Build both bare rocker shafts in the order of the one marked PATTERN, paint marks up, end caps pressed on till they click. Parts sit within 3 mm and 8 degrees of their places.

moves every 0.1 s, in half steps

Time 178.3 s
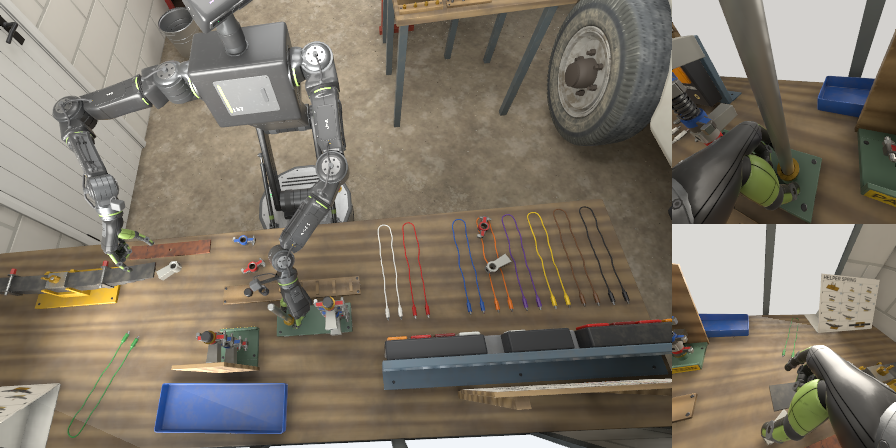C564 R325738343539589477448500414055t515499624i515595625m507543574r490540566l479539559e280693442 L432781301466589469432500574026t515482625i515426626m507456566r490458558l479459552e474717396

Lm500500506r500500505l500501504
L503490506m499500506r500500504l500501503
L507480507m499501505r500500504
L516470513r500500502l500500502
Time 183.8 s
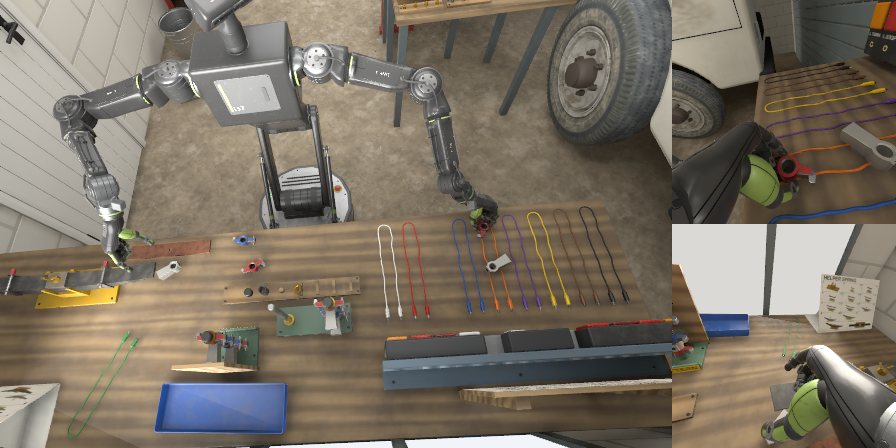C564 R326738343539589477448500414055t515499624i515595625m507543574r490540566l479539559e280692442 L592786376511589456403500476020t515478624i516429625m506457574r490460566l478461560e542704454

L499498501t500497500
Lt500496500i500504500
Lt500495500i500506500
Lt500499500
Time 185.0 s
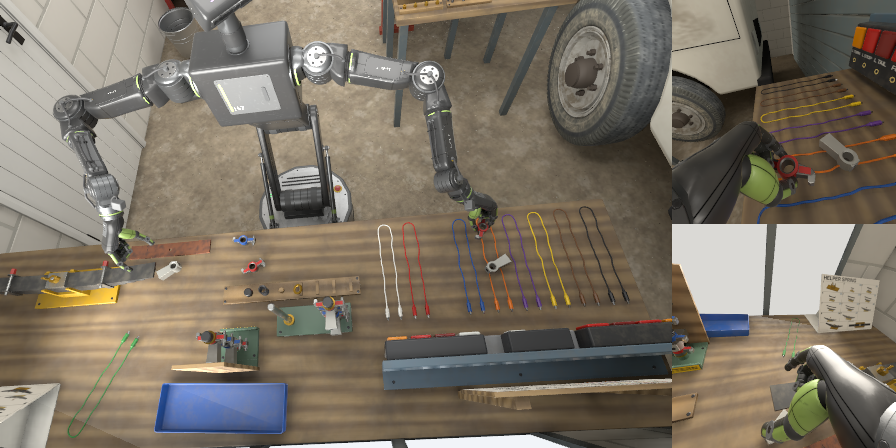C564 R326738343539589477448500414055t515499624i515595625m507543574r490540566l479539559e280692442 L584769367510589456402500478014t515473624i515433625m506456568r490460561l480461555e543700455

L432426453499508501500
L425434454499510501500m500500497r500499497l500500498e498486482
L418442455500512500500e496490476
L415450458500512500500m500500497l500499498e494494472
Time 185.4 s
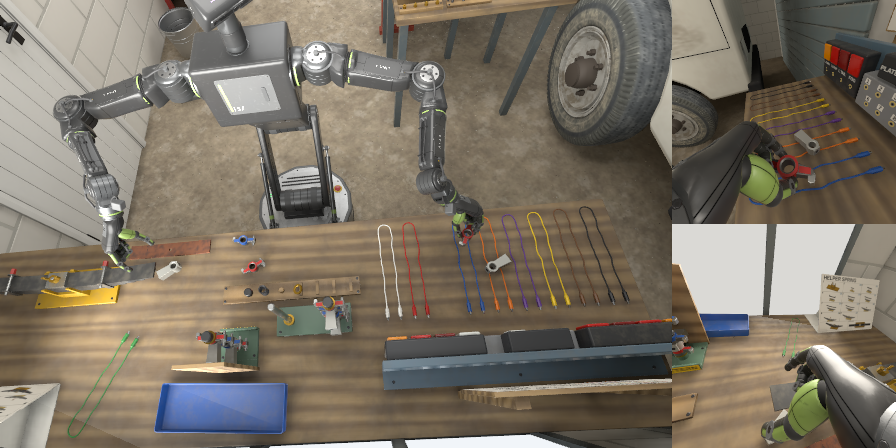C564 R326738343539589477448500414055t515499624i515595625m507543574r490540566l479539559e280692442 L567756357506589455401500486014t515473624i515433625m506456565r491459558l479461553e542698451

L409456458500514500500
L406458458500516500500m500499498r499499499l500499499
L405462463500516500500
L402466463500516500500
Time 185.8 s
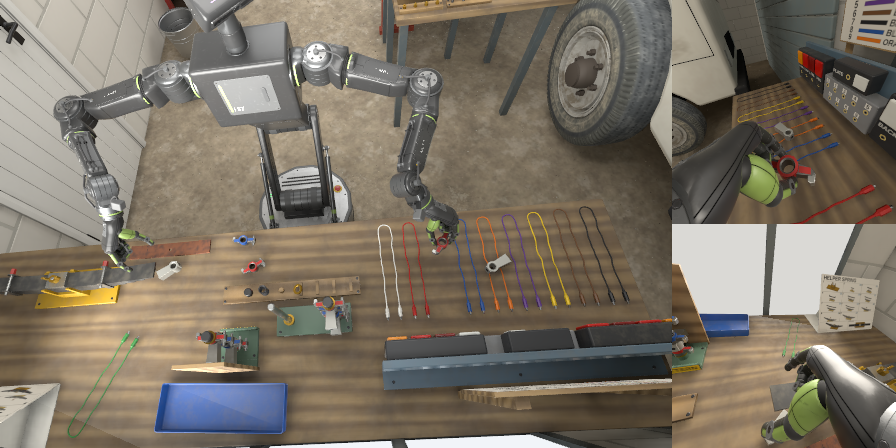C564 R326738343539589477448500414055t515499624i515595625m507543574r490540566l479539559e280693442 L546747348501589455400500498014t515473624i515433625m506455563r490459557l478460551e540697444

L402470463500518500500r500498499l500499499
L402472463499518501500e483492458
L401474464499520501500
L402474468500520500500
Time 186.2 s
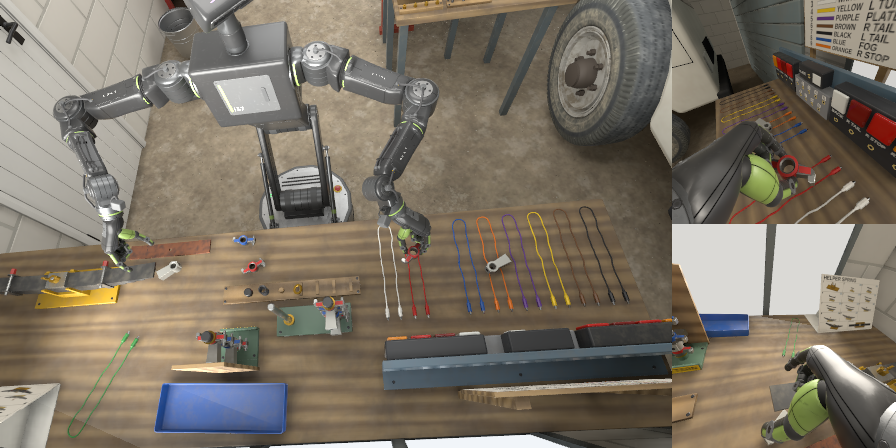C564 R326738343539589477448500414055t515499624i515595625m507543574r490540566l479539559e280693442 L525742340495589455401500512014t515473624i515433625m506455563r490457556l478459551e536696435

L398476467500522500500
L401478467500522500500
L399478466500524500500e468496452
L399476466499526501500e466494452
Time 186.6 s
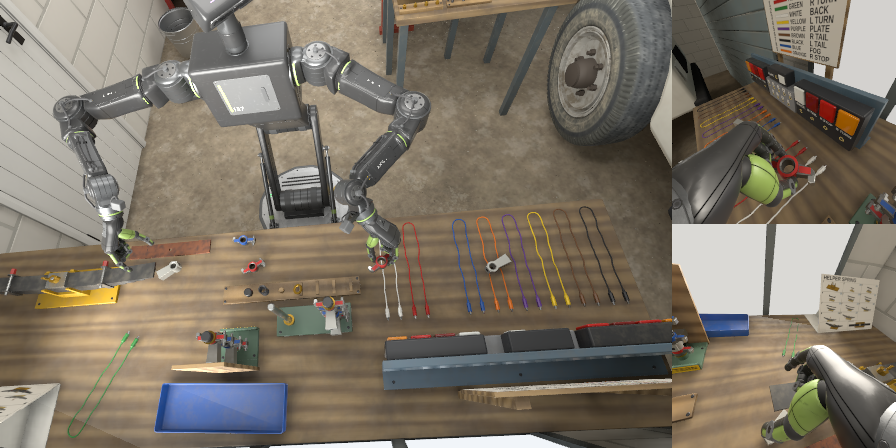C564 R325738343539589477448500414055t515499624i515595625m507543574r490540566l479539559e280692442 L502737332487589457404500529014t515473624i515433625m506455563r490457556l478459551e530696424

L401476467499526501500e463492452
L402478468500526500500e459492451
L402476468500528500500e457496455
Re501498496 L402476468500528500500e454492455
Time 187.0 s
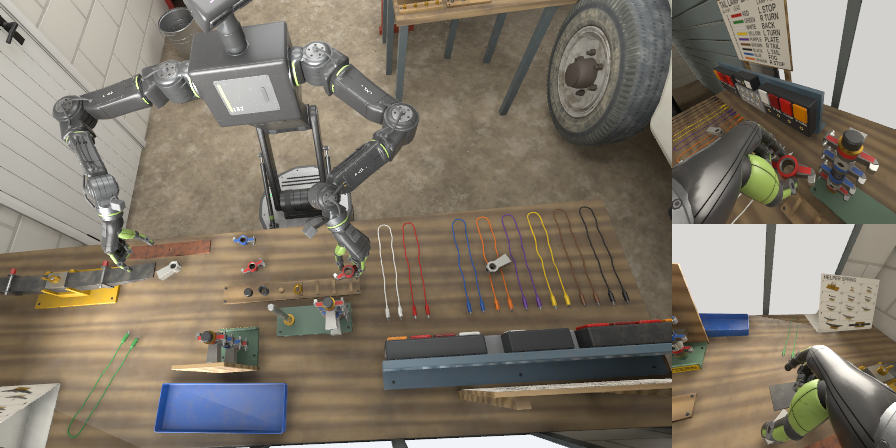C564 R325737343539589477448500414055t515499624i515595625m507543574r490540566l479539559e280692442 L479733324478589461412500548014t515473624i515433625m506455563r490457556l478459551e521695414

L402474465499530501500
L404478467500532500500
L405468465499532501500
L406470467499534501500e447484462
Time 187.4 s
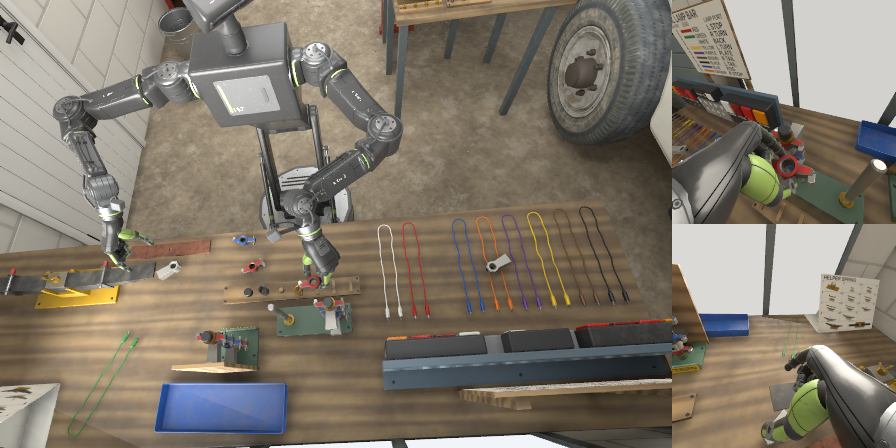C564 R325738343539589477448500414055t515499624i515595625m507543574r490540566l479539559e280693443 L457728316469589467427499568014t515473624i515433625m506455563r490457556l478459551e510693405

L412468467497534500500
L422468468497532500500
L439472476499526501500
L459482485500518500500
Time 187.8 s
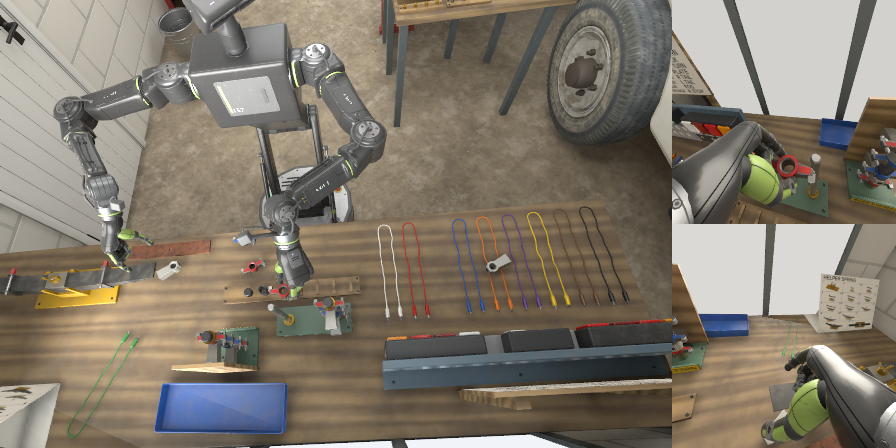C564 R325738343539589477448500414055t515499624i515595625m507543574r490540566l479539559e280693443 L440722310463589475444500583014t515473624i515433625m506455563r490457556l478459551e499690399

L482488493499510501500
hold
hold
hold
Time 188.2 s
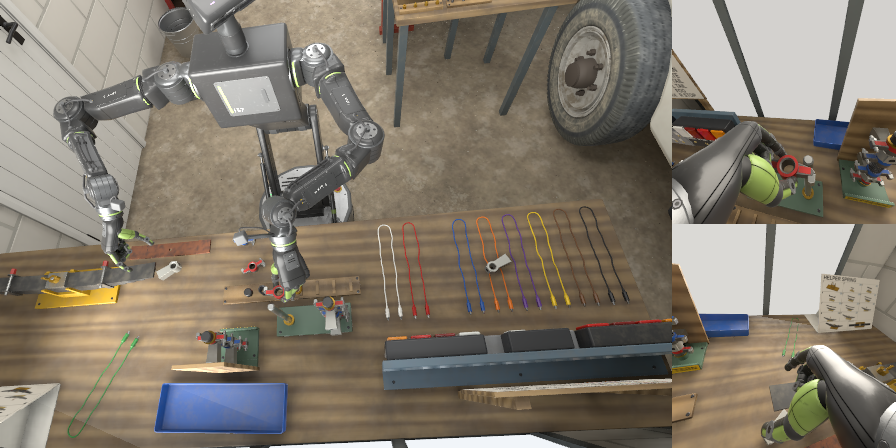C564 R325738343539589477448500414055t515499624i515595625m507543574r490540566l479539559e280693443 L439721309461589475446500584014t515473624i515433625m506455563r490457556l478459551e498690398

hold
hold
L503500503
L506500503
hold
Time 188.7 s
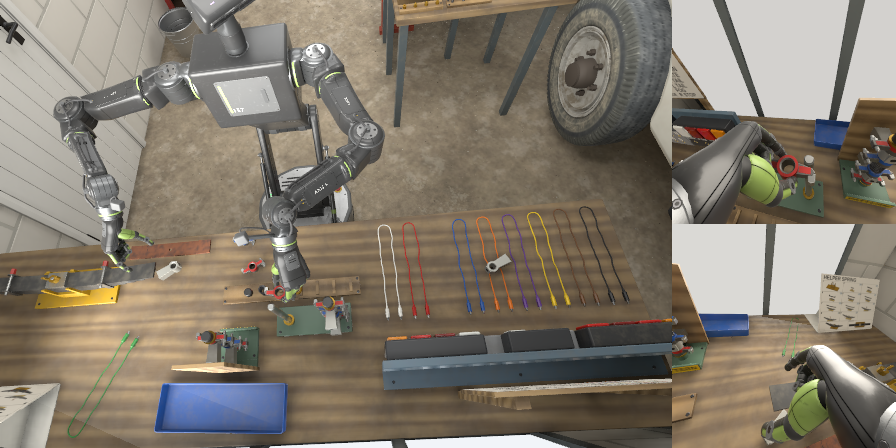C564 R325738343539589477448500414055t515499624i515595625m507543574r490540566l479539559e280693443 L439722309461589475446500584014t515473624i515433625m506455563r490457556l478459551e498690398

hold
hold
L481498482501498499500
L463498464501496499500
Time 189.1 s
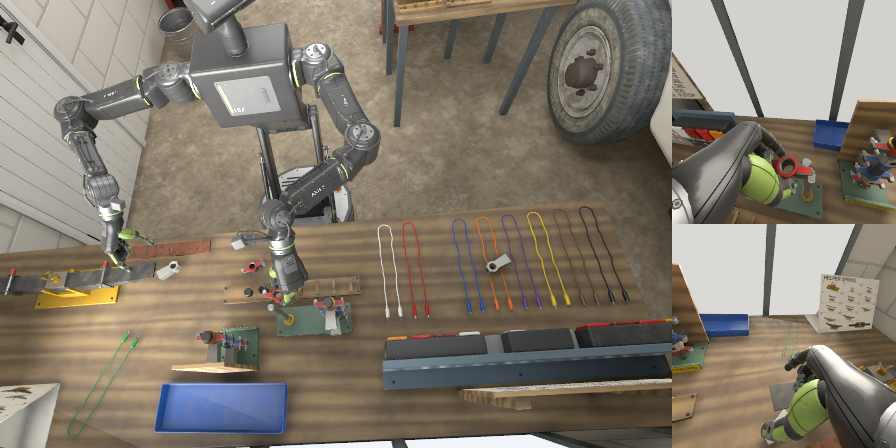C564 R326738343539589477448500414055t515499624i515595625m507543574r490540566l479539559e280693443 L437722306462589476445500584014t515473624i515433625m506455563r490457556l478459551e495690397

L463500466500496500500
L477502478t501484496l500499500
L493504490497498500500
L503504500
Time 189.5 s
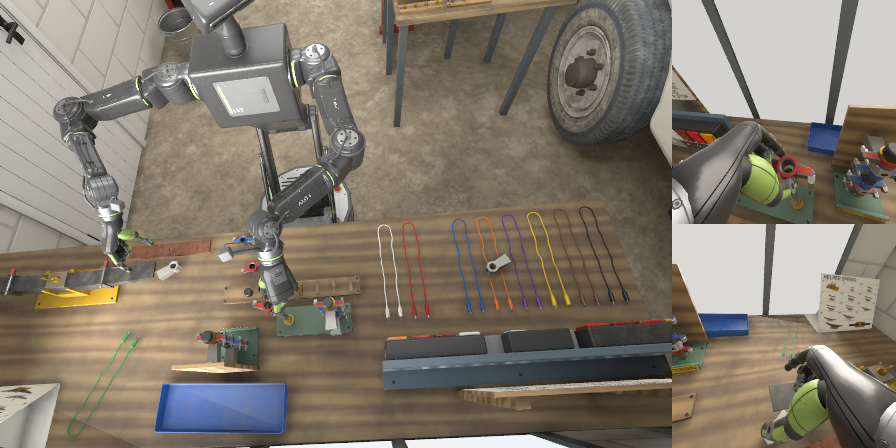C564 R325738343539589477448500414055t515499624i515595625m507543574r490540566l479539559e280693443 L432723301463589474443500583014t514474624i515433625m506455563r490457556l478458551e486690394

L504508504
L503510503
L500514503e494504497
L500520503e499502499
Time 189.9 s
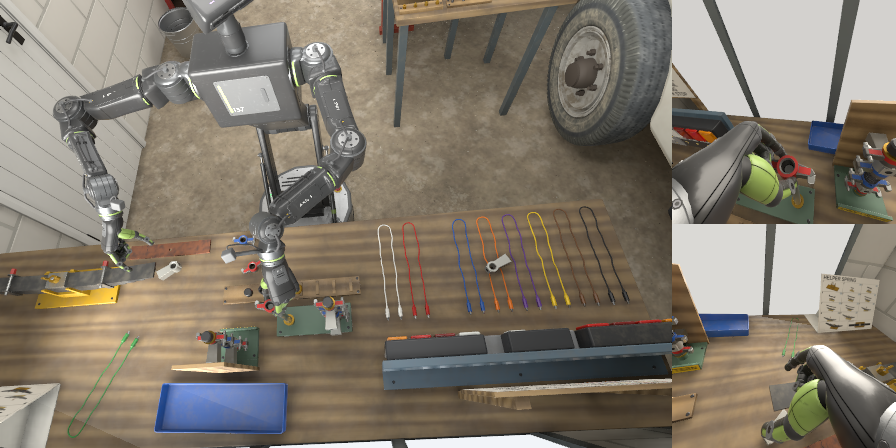C564 R325738343539589477448500414055t515499624i515595625m507543574r490540566l479539559e280693443 L432727302463589474443500582014t514474624i515434625m506455563r490457556l478458551e486692394

L500536503
L503554503
L503566503
L503580503
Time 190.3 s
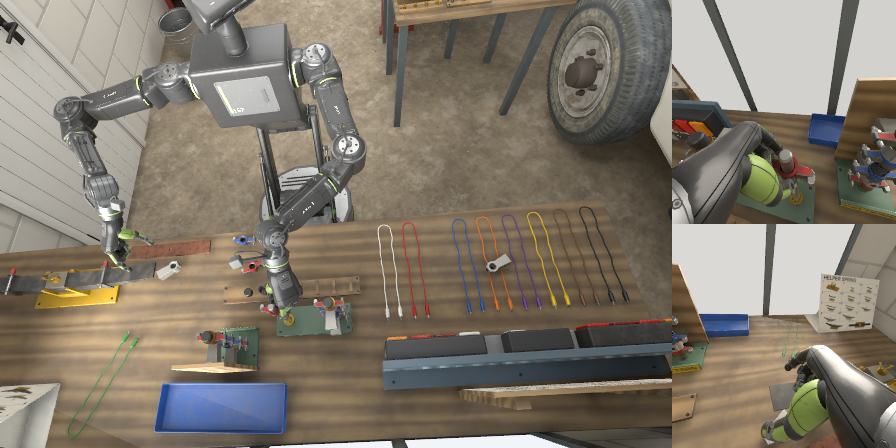C564 R325738343539589477448500414055t515499624i515595625m507543574r490540566l479539559e280693443 L432740302463589474443500582014t514474624i515434625m506455563r490457556l478458551e487697394

L501582504
L501580504
L503582503e484538504
L503582503e480534503
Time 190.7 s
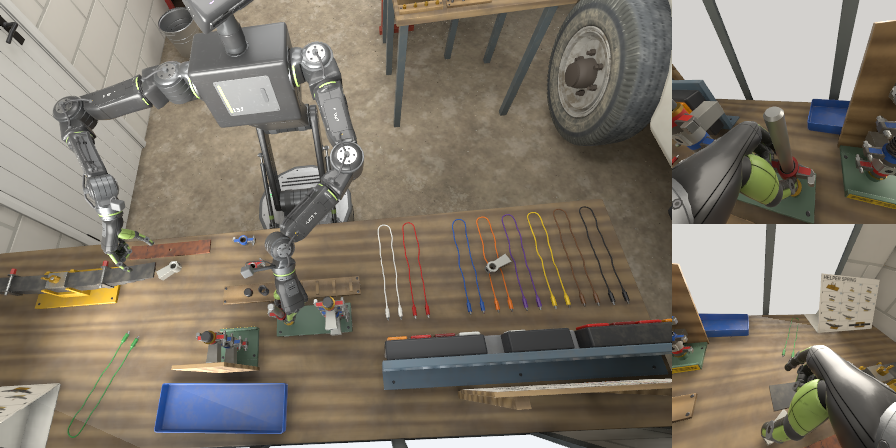C564 R325738343539589477448500414055t515499624i515595625m507543574r490540566l479539559e280693443 L432759302463589474443500582014t514474624i515434625m506455563r490457556l478458551e485707395

L503580503
L501580504
L503558503
L503538503500500500500t502487497i502512497
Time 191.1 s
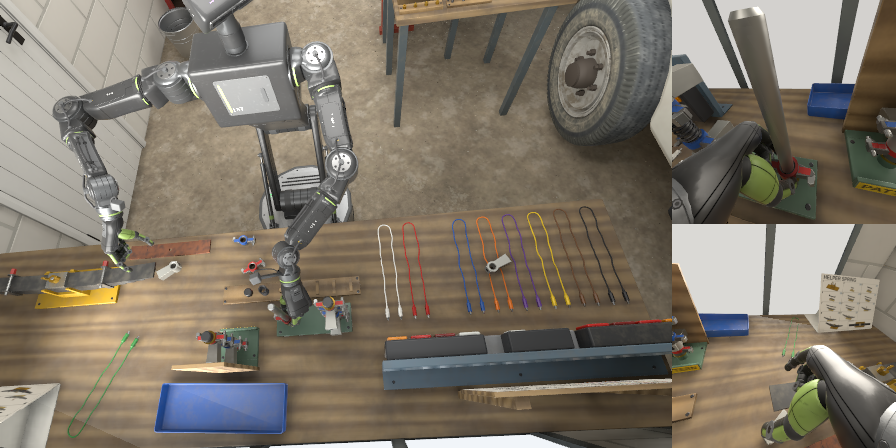C564 R325738343539589477448500414055t515499624i515595625m507543574r490540566l479539559e280692443 L432774302463589474443500582014t514474624i515434625m506455563r490457556l478458551e481715396

L503520503t501496499i501504499
Lt500501500i500499500
L501502504t500503500i500497500
Lt500505500i500495500
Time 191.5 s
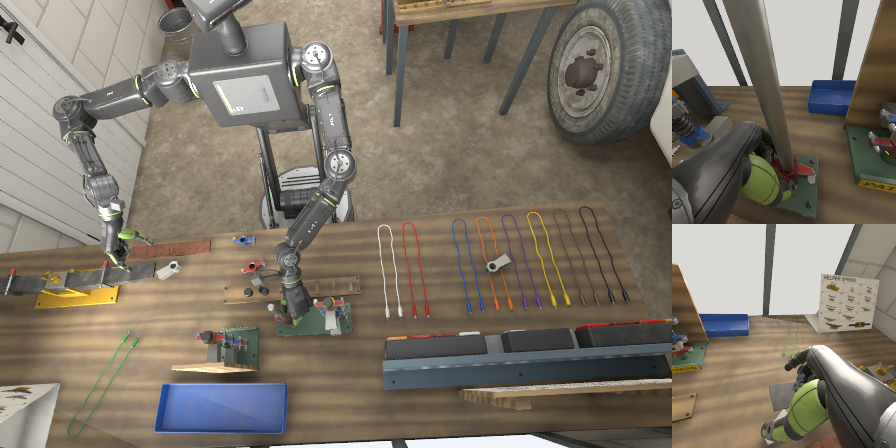C564 R325738343539589477448500414055t515499624i515595625m507543574r490540566l479539559e280692443 L432777302463589474443500582018t514476624i515431625m506455563r490457556l478458551e480716397

Lt500507500i500493500m500501505r500502503l501502503
L501496501t500505500m500502507l500501503
Li500498500m500502508r500502507l501502506
R507502510500504500500t500494500i500506500 L503490503t501504500i500496500m500500506r500500504l500501503
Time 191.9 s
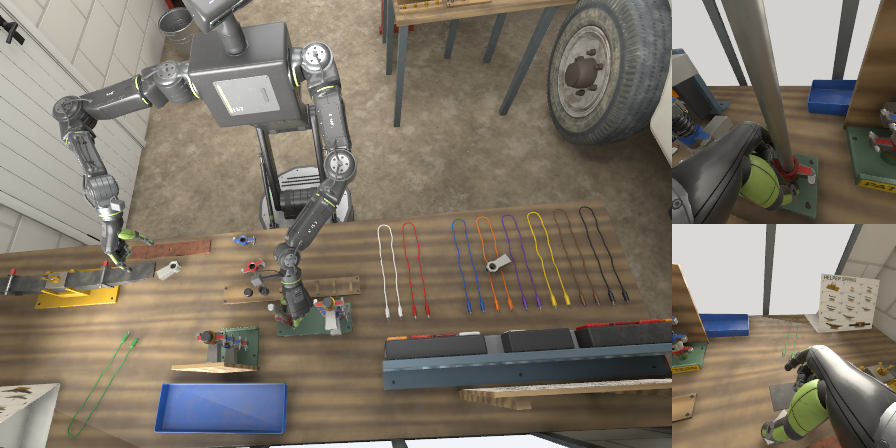C564 R325738343539589477448500415055t515499624i515595625m507543574r490540566l479539559e280692442 L432777302463589474443500582025t514481624i515425625m506458571r490459561l478460555e479716397

R516512524499514499500 L506480506m500499504r500500503l501502503
R523524539497524497500 L516472513m500499503r500500502l501501503
R527536552496530496500 L530464521r500500502
R523546556494534497500 L540460531t500494500i500505500r500501503l500500502e561474509
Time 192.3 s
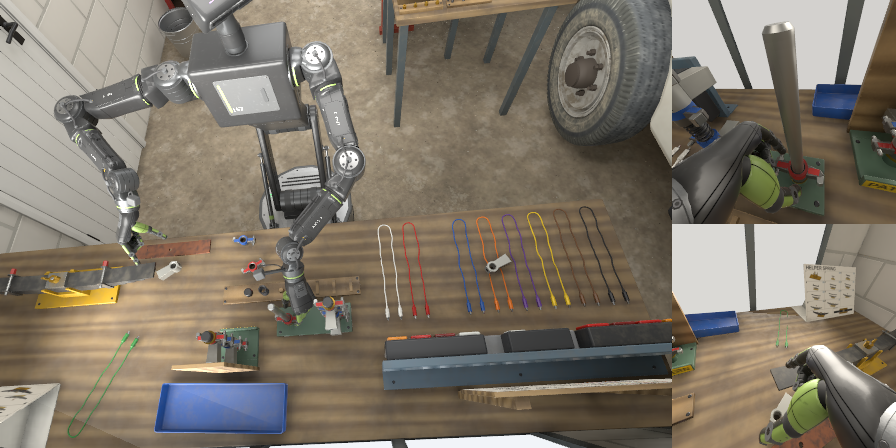C564 R330745351535588468433500426064t515493624i515601625m507543574r490540566l479539559e280694444 L436770305463589474443500582030t515484624i515422625m506457574r490459564l479461559e486714397

R509558556494536497500 L547456543t500495500e574472516
R491568547496532496500 L551454553t500495500i500505500
R469576531497524497500 L559450560501498501500t500499500
R455578517499518499500 L566450562t500494499i500507499m500500499r500500499l501499499
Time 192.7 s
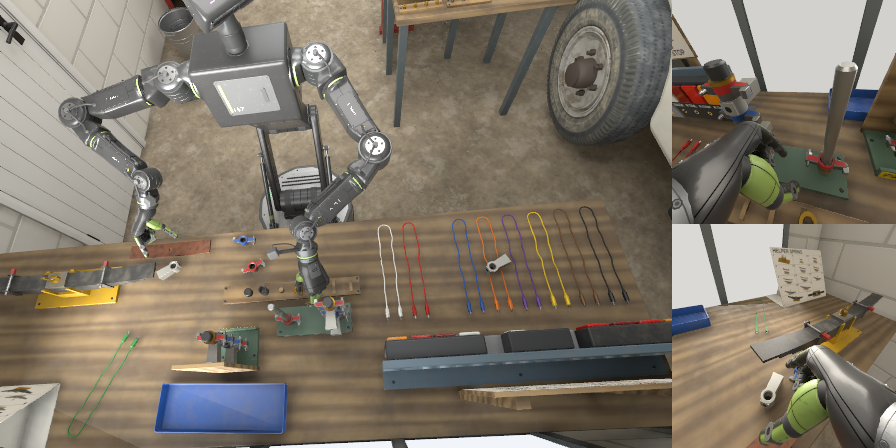C564 R325761359529586458418499442064t515493624i515601625m507543574r490540566l479539559e279697445 L448760316463589473442500582022t515479624i515427625m506457574r490460566l478461559e504709403

R451572505499512499500 L571452562500498500500t500499500i500502500m499500500r500499500l501500500
R456558496500506500500 L575456560t500493499i500508499m500500498r500500499l500500499e575472552
R467542493 L578460557t500501501i500498501m500500501r500500501l500500501e571470556
R479526496500502500500 L581462557503498500500
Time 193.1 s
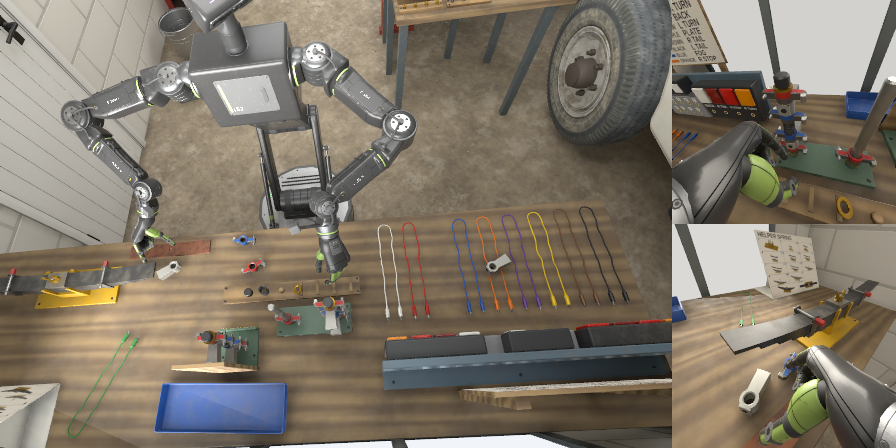C564 R316773358528586457416500446064t515493624i515601625m507543574r490540566l479539559e280699446 L465751329464589473441501581017t515476624i516431625m506457574r490460566l479461559e521703415

R492510500 L584466557
L585466556
L587470554500498500500
L588470553
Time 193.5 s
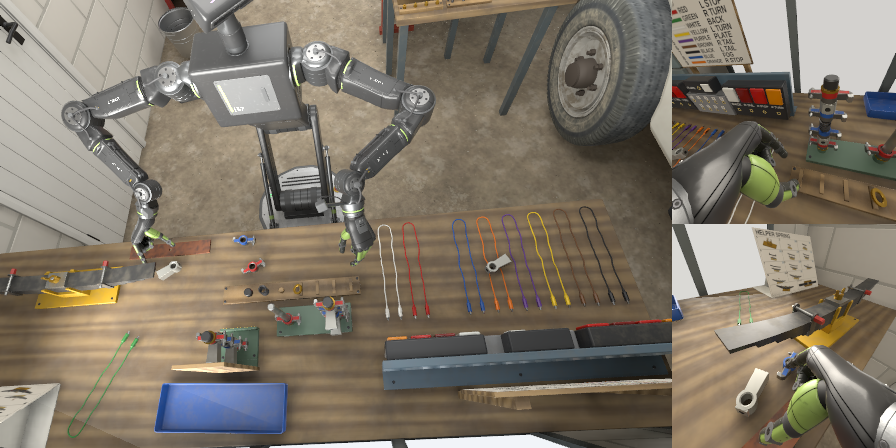C564 R316774358528586456416500446064t515493624i515601625m507543574r490540566l479539559e280700446 L483744341464589472440501580020t515477625i516428626m506457574r490460566l479461560e534699431

L587472552
L584474549501498501500
L577476545
L565478539
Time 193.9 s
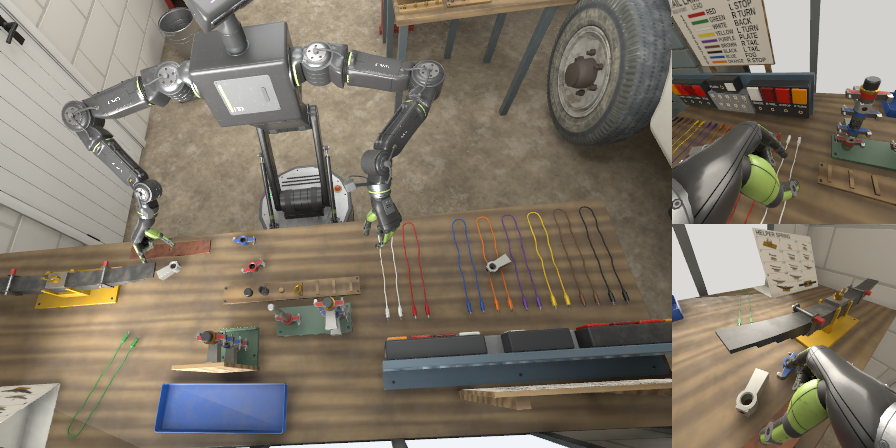C564 R316774358527586456416500446064t515493624i515601625m507543574r490540566l479539559e280700445 L501739351464589473439500579020t515477625i516428626m506457574r490460566l479461560e542695449

L548482531
L531486520
L513494510
L503498503
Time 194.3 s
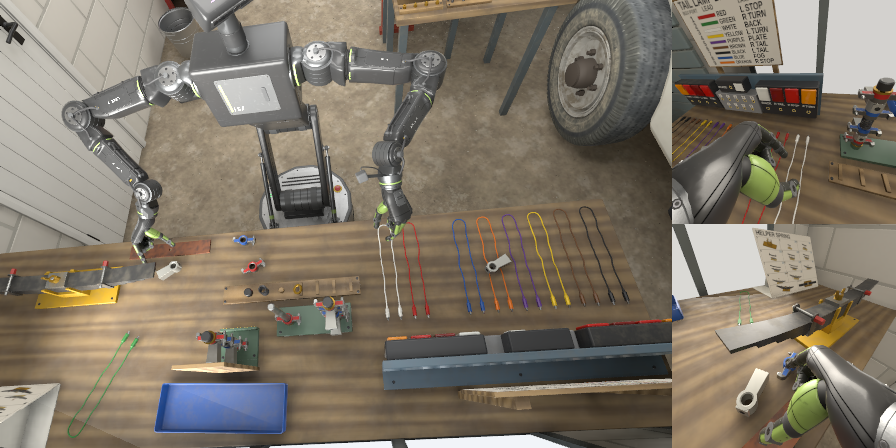C564 R316774358527586456416500446064t515493624i515601625m507543574r490540566l479539559e280700445 L507737354464589473439500579020t515477625i516428626m506457574r490460566l479461560e544694456

hold
hold
hold
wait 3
R511518474t500503500i500499500
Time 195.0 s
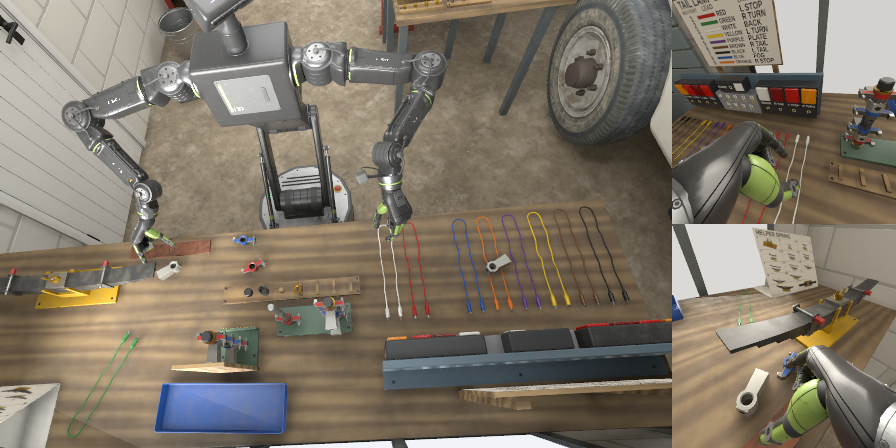C564 R316774357527586456416500447064t515493624i515601625m507543574r490540566l479539559e280700445 L507737354464589473439500579020t515477625i516428626m506457574r490460566l479461560e544694456

R521538447500502500500t500508501i500495501m500500499r500500499l500500499
R524542447t500502500i500498500m499500500r500500501l501500500 L499498501
R521536464t500505501i500496501r500501500
R514524480t500511501i500490501m500500498r500501498l500500498
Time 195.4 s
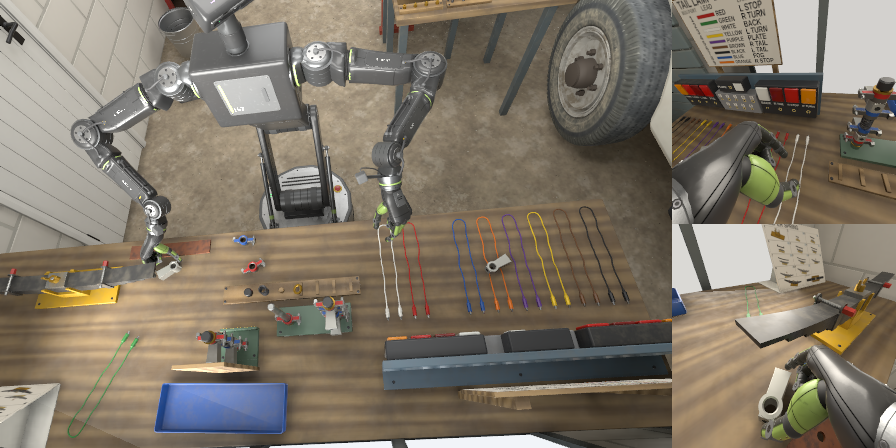C564 R321784347527586457415500447056t515499625i515596626m506543574r490540566l479539559e285707434 L507737354464589473439499579020t515477625i516428626m506457574r490460566l479461560e544694456

R506510491t500504500i500497500m500500501r499500500l500500501
R501502499t500498499r500500501l500500501
Rt500501500i500501500m500500501r500500501l500500501
Rt500512501i500490501m500500497r500500498l500500498
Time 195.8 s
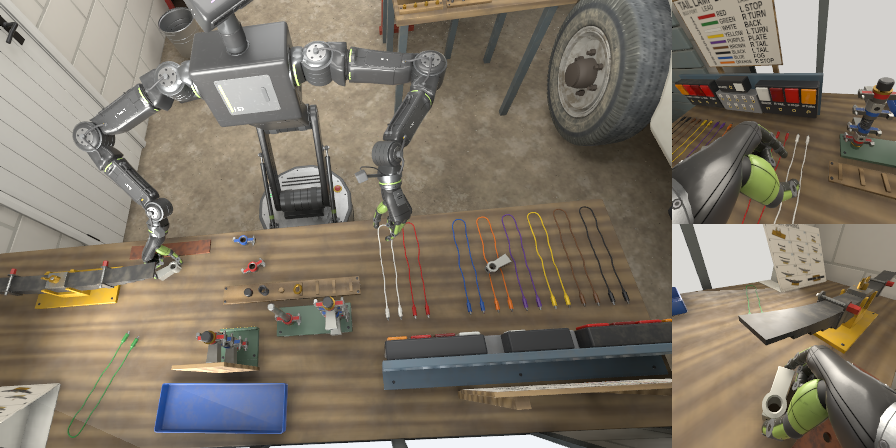C564 R321784346527586456415500447051t515502625i515593626m506543574r490541566l479539559e286708432 L507737354464589473439500579020t515477625i516428626m506457574r490460566l479461560e544693456

Rt501521500i501481501r500500497
Rt501519499i501482500m500500497r500500497l501500497
Rm500500497r500500497
R499496504m500500497r500500497l501501498
R496488510m500500497r500500497l501500498
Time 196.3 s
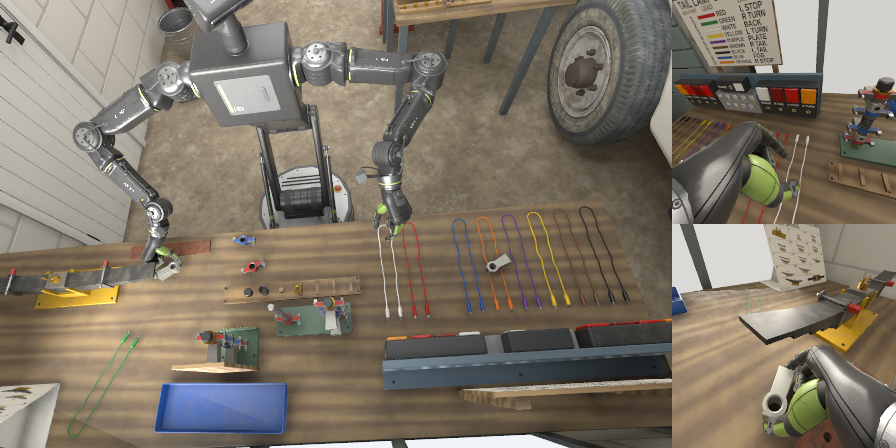C564 R321784347527586456415500447047t515505625i515591626m506543569r490540561l479540556e286708433 L507737354464589473439500579020t515477625i516428626m506457574r490460566l479461560e544694456

R492478517m500500497r500500497l500500498
R499464527
R512452534500498500500m501500497r500501497l500500498
R530436538500494500500e486470523
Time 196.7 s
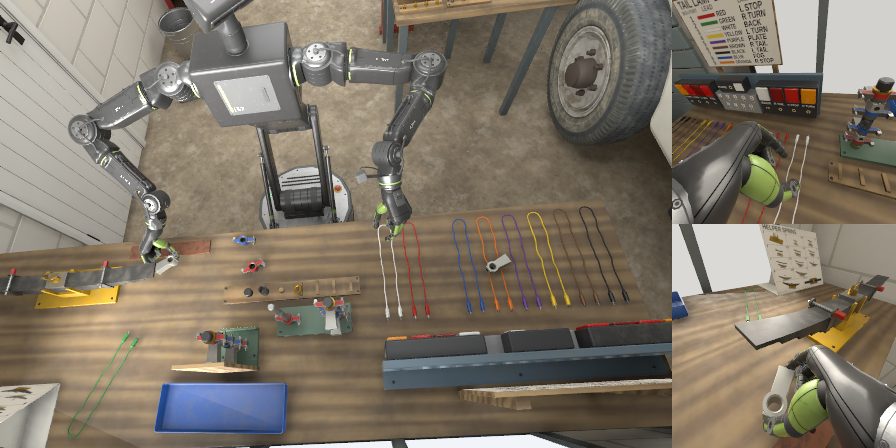C564 R322778352527586456415500447047t515505625i515591626m506544566r490540559l479540553e283704437 L507737354464589473439500579020t515477625i516428626m506457574r490460566l479461560e544693456

R544426538500492500500
R555424529500486500500m500501498r499501499l500501499
R567426518501482499500
R574430508501478499500
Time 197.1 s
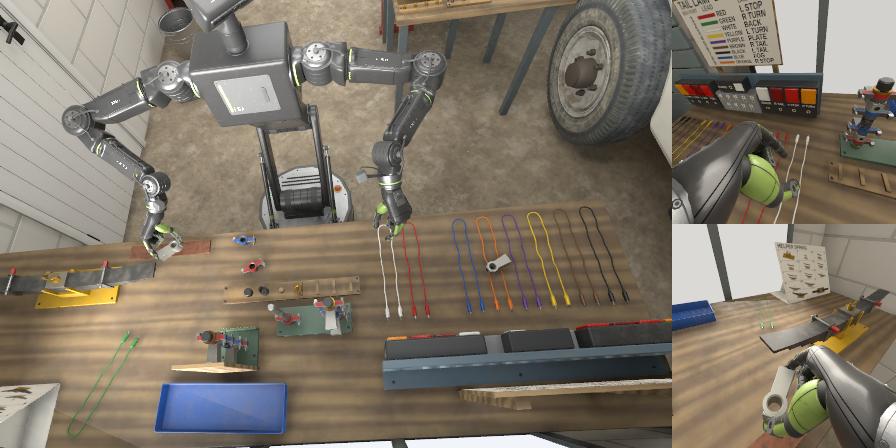C564 R333762358531586459421500439047t515505625i515591626m507544563r490542557l478540552e281700440 L507737354464589473439500579020t515477625i516428626m506457574r490460566l479461560e544693456

R579434499499474499500r500501499l500501499
R579438494499472499500
R583440489500470500500e517492457
R583442487500468500500e522488452
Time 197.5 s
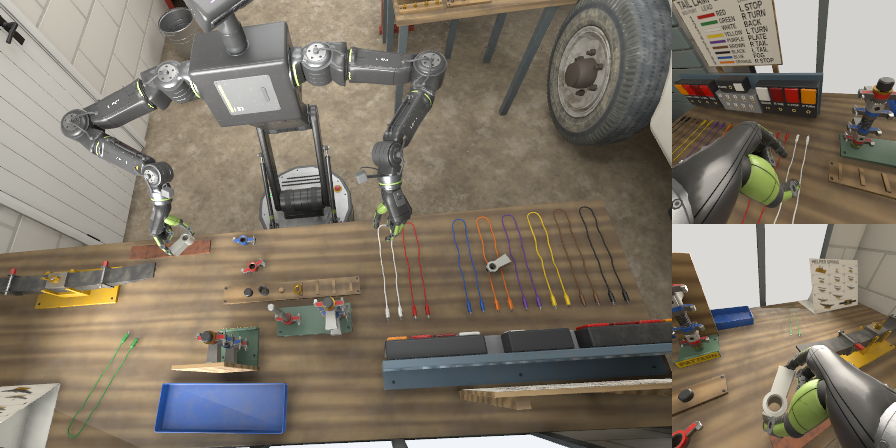C564 R351748357539586467435500424047t515505625i515591626m507545563r490542556l478541551e284698433 L507737354464589473439500579020t515477625i516428626m506457574r490460566l479461560e544693456

R583444484500468500500e525488449
R583446484500468500500e525486449
R583448484499466499500
R580448484499464499500
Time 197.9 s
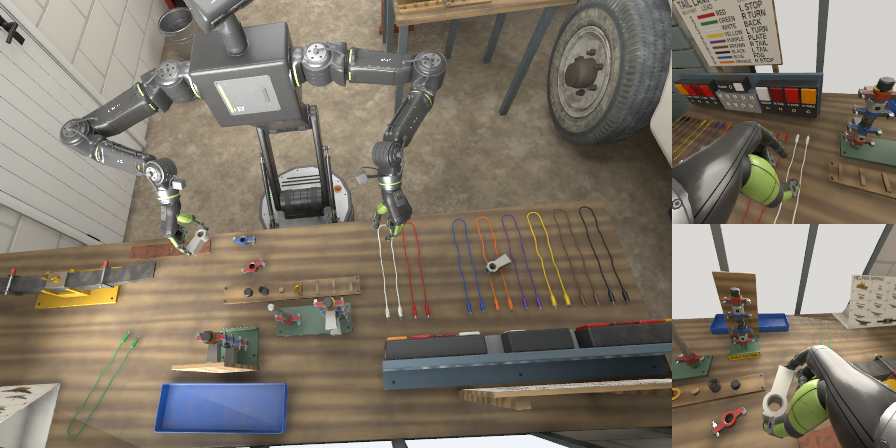C564 R370737354546586478456500410047t515505625i515591626m507545563r490542556l478541551e290696422 L507737354464589473439500579020t515477625i516428626m506457574r490460566l479461560e544694456

R580448484501464499500
R578450484500464500500
R575452487499464499500
R571456488499466499500e536476460 Le500500497
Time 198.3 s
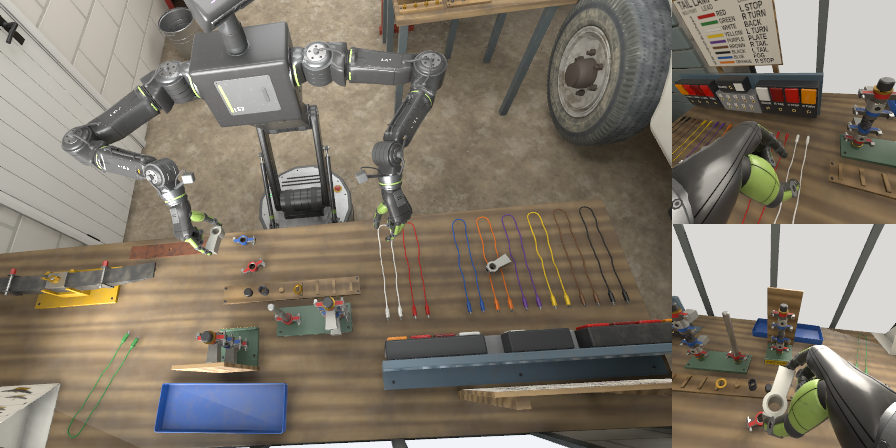C564 R388726351550586491483500401047t515505625i515591626m507545563r490542556l478541551e298692411 L507737354464589473439500579020t515477625i516428626m506457574r490460566l479461560e544694456

R566456490499468499500
R551464494500474500500
R537474497500480500500
R518484498
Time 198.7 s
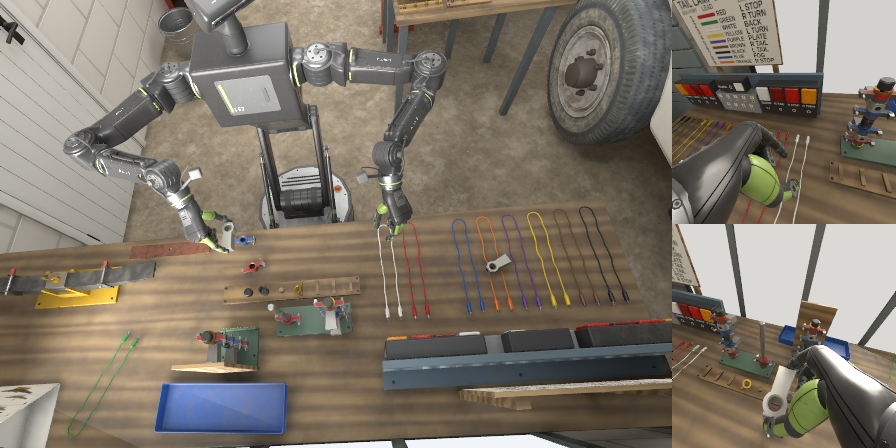C564 R401719349551586502504500400047t515505625i515591626m507545563r490542556l478541551e305688405 L507737354464589473439500579020t515477625i516428626m506457574r490460566l479461560e544693457

hold
hold
hold
hold
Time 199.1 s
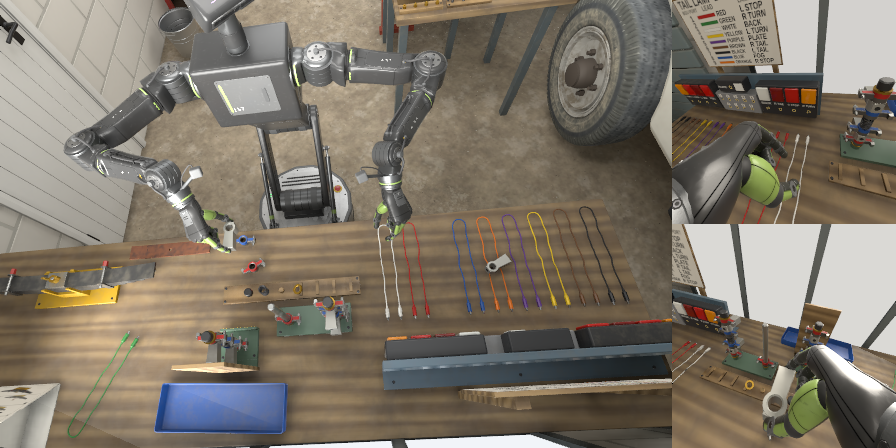C564 R401719349551586502504500400047t515505625i515591626m507545563r490542556l478541551e305688404 L507737354464589473439500579020t515477625i516428626m506457574r490460566l479461560e544693457

hold
R497498503500498500500
R496498504
hold
R497498503
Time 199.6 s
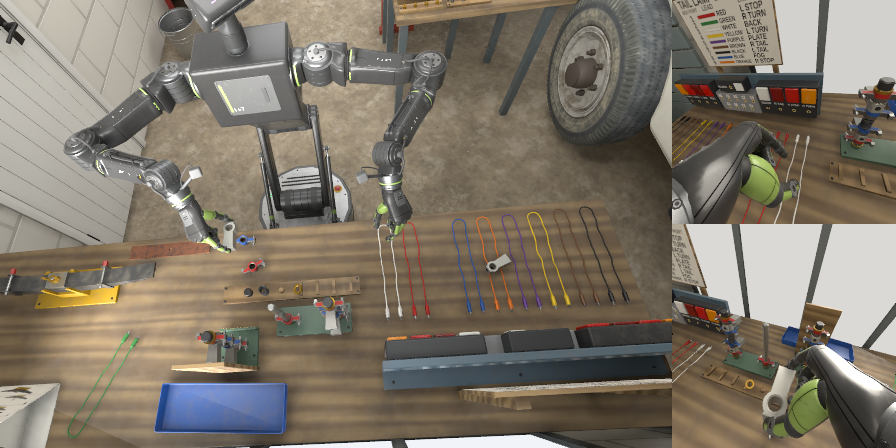C564 R401719349551586503505500400047t515505625i515591626m507545563r490542556l478541551e305688404 L507737354464589473439500579020t515477625i516428626m506457574r490460566l479461560e544693457

hold
hold
B502504500
B509514500
B516526501
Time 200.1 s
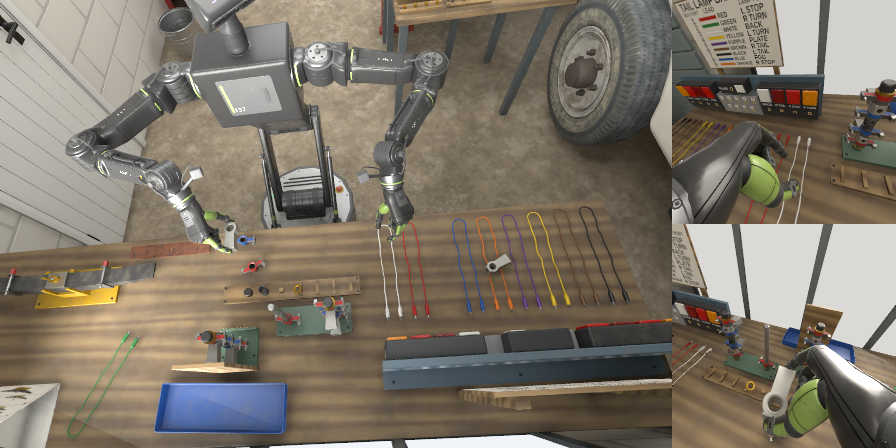C564 R403718348552586502505500400048t515505625i515591626m507545563r490542556l478541551e307688403 L509736353464589472439500579020t515477625i516428626m506457574r490460566l479461560e546694455

R510500496 B521534501
B520533501
B514523501
L492492506499500499500
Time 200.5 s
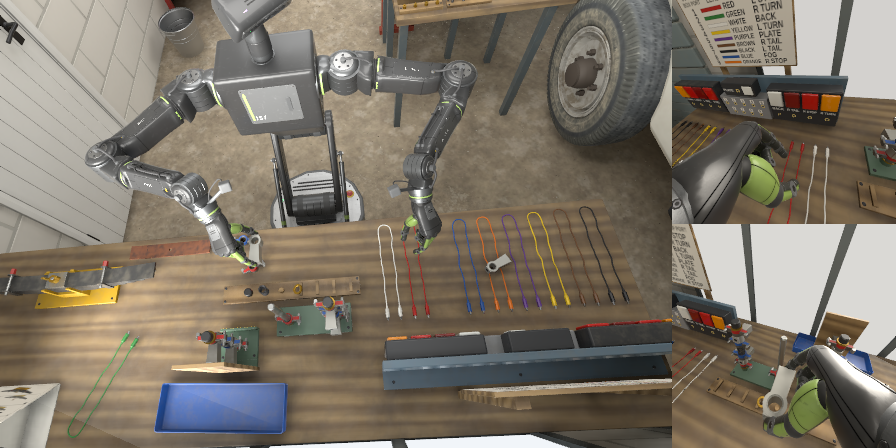C564 R421720339550586504506501400047t515505625i515591626m507545563r490542556l478541551e321688395 L526739344463589473439498579020t515477625i516428626m506457575r490460566l479461560e560694448

hold
hold
hold
hold
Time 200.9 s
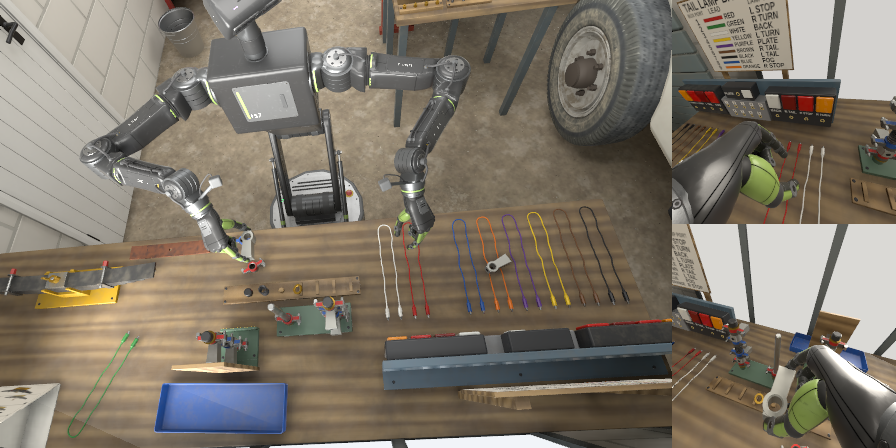C564 R416718341552586503505500400047t515505625i515591626m507545563r490542556l478541551e320688396 L522736347465589472439501579020t515477625i516428626m506457575r490460566l479461560e560693448

hold
hold
hold
hold
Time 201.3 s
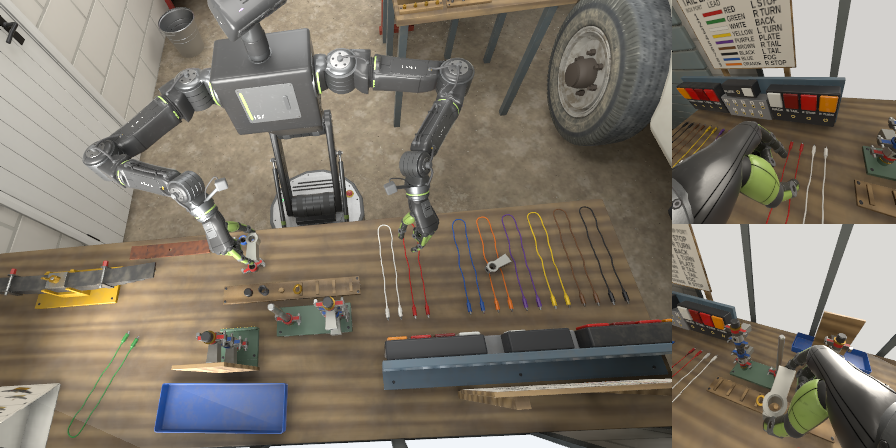C564 R418719340551586503506500400047t515505625i515591626m507545563r490542556l478541551e321688395 L524737346464589473439500579020t515477625i516428626m506457575r490460566l479461560e560693448

hold
R500498486 L499498501
R505498463
R507498442
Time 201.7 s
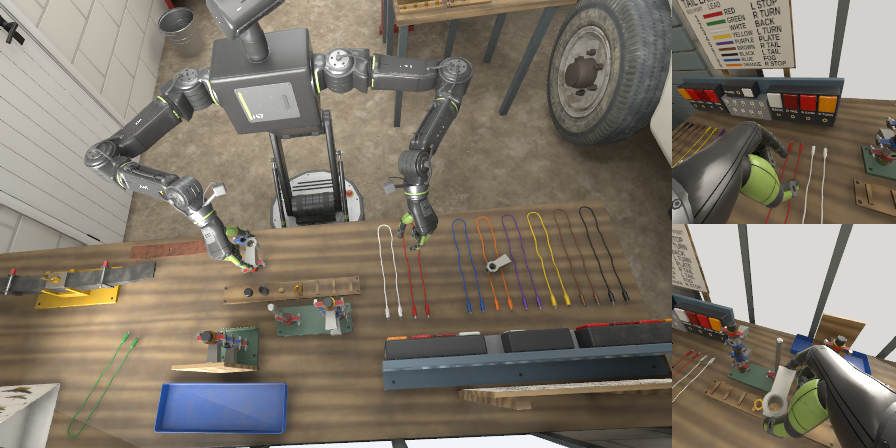C564 R418719335551586503506500400048t515505625i515591626m507545563r490542556l478541551e323688394 L523737346464589472439500579020t515477625i516428626m506457575r490460566l479461560e560694448

R505498426
R506498417
R506496414499502499500
R505496421e549496473 Le499500499
